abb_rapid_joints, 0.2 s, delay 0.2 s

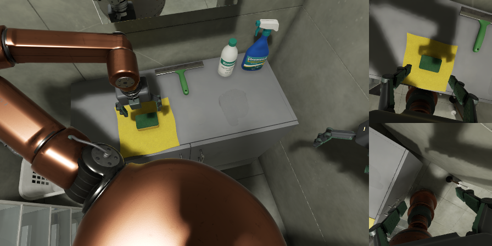R joints 88 83 -63 129 109 -93 68, 480 -270 235, 0 0 -100, 0 -100 0, 138. L joints 47 113 -44 138 -82 73 -91, 319 364 149, 8 7 -99, 69 -72 0, 112. Torso joints 363. Camera 95 33 821, 36 23 -91, 53 -84 0
T_ROB_R: MoveAbsJ [88.3,82.6,-62.6,129.3,109.0,-92.6,67.9], vmax, fine, tool0;
T_ROB_R: g_MoveTo 138.0;
T_ROB_L: MoveAbsJ [47.2,113.5,-44.3,138.3,-81.9,73.2,-91.3], vmax, fine, tool0;
T_ROB_L: g_MoveTo 112.0;
Set_torso [362.5];

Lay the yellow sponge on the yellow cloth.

Stop;
